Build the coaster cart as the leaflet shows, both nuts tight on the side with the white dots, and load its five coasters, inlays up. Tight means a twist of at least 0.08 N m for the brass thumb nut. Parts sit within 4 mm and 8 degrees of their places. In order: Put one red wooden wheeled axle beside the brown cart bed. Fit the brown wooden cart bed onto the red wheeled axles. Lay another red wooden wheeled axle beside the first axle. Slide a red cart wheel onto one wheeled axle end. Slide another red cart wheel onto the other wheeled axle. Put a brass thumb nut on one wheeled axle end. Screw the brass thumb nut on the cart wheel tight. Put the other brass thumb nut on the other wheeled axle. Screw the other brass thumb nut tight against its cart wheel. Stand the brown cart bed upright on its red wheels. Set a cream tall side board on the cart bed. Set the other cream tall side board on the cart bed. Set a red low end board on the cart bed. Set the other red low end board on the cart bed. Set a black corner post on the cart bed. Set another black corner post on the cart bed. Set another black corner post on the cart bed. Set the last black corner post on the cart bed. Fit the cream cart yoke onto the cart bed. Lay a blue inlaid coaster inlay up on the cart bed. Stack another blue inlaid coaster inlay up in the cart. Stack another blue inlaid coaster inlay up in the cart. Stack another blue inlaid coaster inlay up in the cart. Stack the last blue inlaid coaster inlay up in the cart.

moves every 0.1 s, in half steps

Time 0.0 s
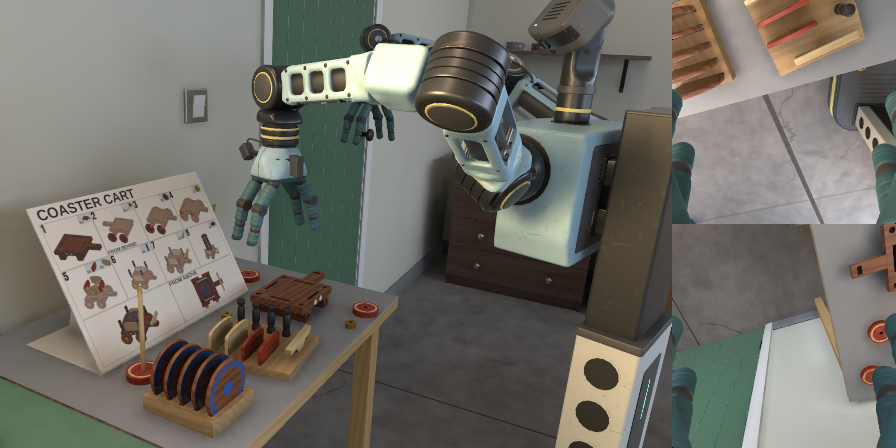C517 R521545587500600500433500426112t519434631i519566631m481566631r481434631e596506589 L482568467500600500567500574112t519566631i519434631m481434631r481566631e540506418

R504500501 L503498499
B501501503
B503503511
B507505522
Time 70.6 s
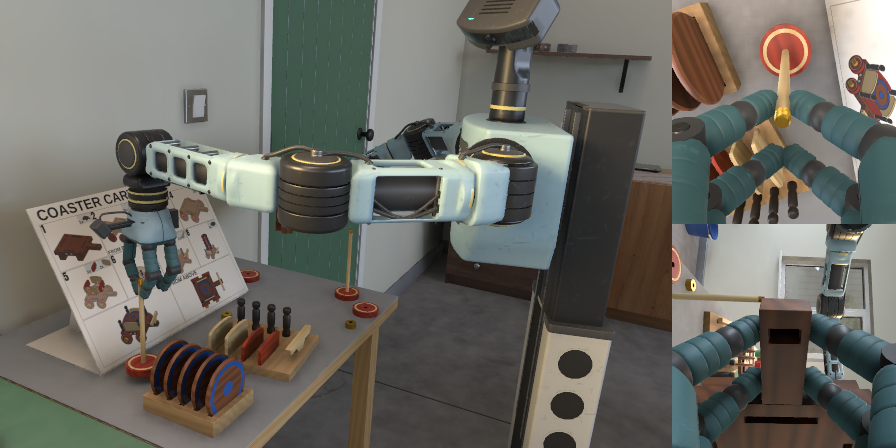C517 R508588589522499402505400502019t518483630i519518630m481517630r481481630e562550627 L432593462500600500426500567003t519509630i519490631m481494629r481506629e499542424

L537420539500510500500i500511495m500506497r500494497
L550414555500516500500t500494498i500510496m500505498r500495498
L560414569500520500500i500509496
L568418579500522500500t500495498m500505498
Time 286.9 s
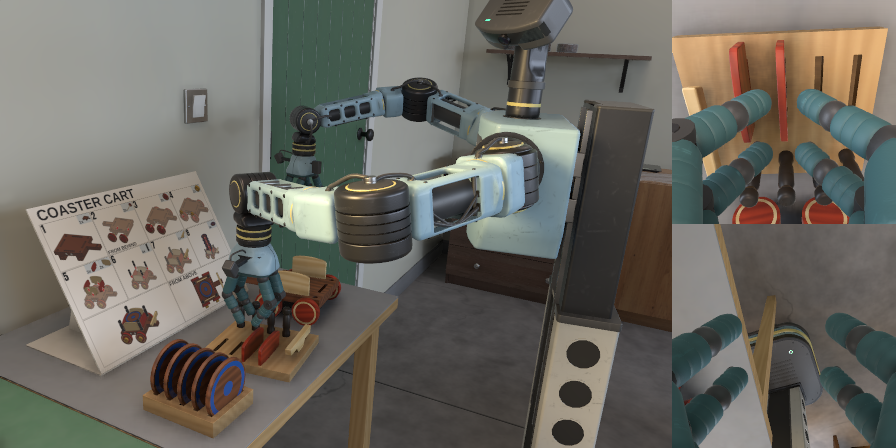C517 R482594604499600501554500584047t519468631i519532631m481531631r481469631e555524623 L470612476500600500405500531014t519515631i519485631m481485631r481515631e518548416

L499510490
hold
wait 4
L503498502
hold
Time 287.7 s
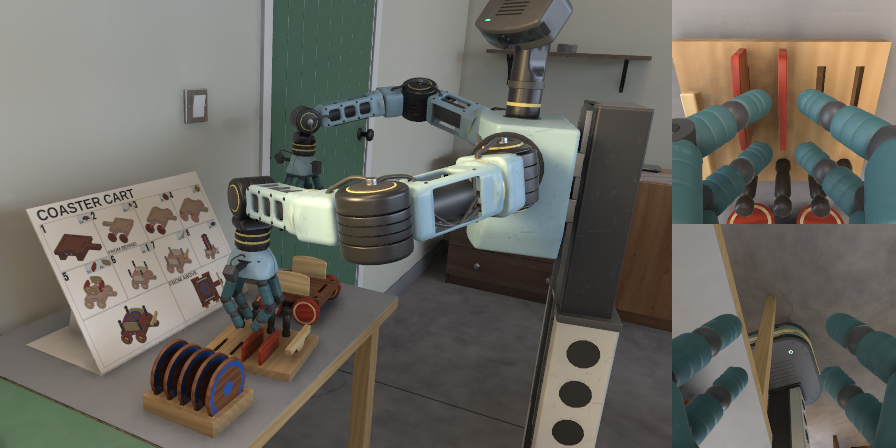C517 R482594604499600501554500584047t519468631i519532631m481531631r481469631e555524623 L470613475500600500404500529014t519515631i519485631m481485631r481515631e518548416

hold
hold
L503516502500498500500
L505534503
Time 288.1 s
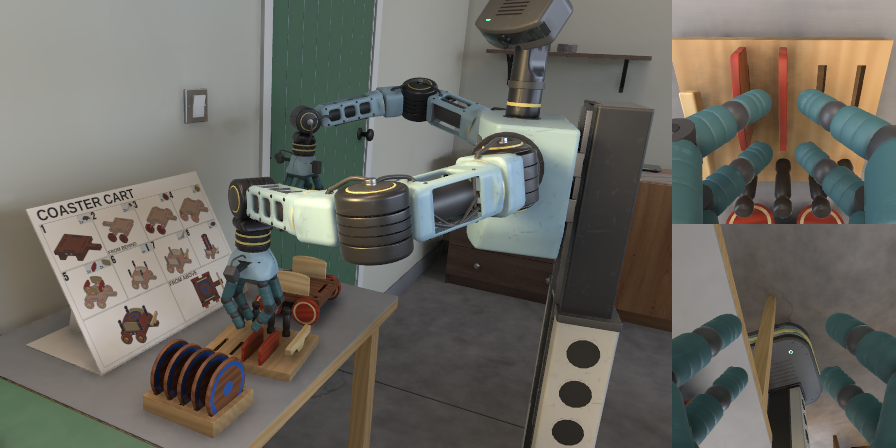C517 R482594604499600501554500584047t519468631i519532631m481531631r481469631e555524623 L470613475500600500404500529014t519515631i519485631m481485631r481515631e518548416

L505544503
L504540501
L502528501
L503516499
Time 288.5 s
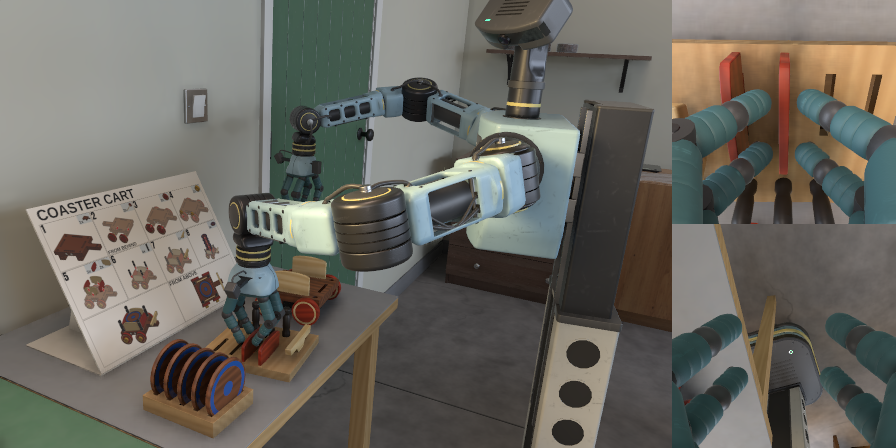C517 R482594604499600501554500584047t519468631i519532631m481531631r481469631e555524623 L471620476501600500404501528014t519515631i519485631m481485631r481515631e517551417

hold
hold
hold
L502498501t500494500i500504501m500506500r500494500
hold
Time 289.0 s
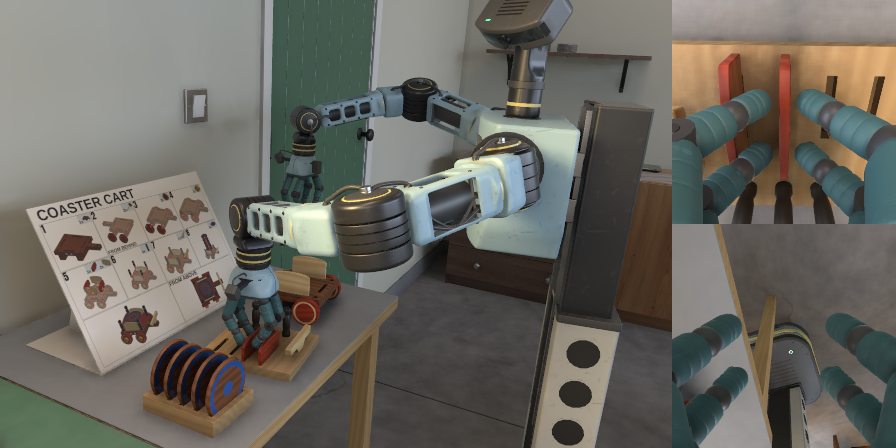C517 R482594604499600501554500584047t519468631i519532631m481531631r481469631e555524623 L471621476500600500404500528012t519514631i519485631m481486631r481514632e518551417

Lt500494500i500504501m500506500r500494500
Lt500494500i500506500m500506500r500494500
Lt500494499i500506499m500501499r500498499
Lt500494497i500509496m500509496r500491496
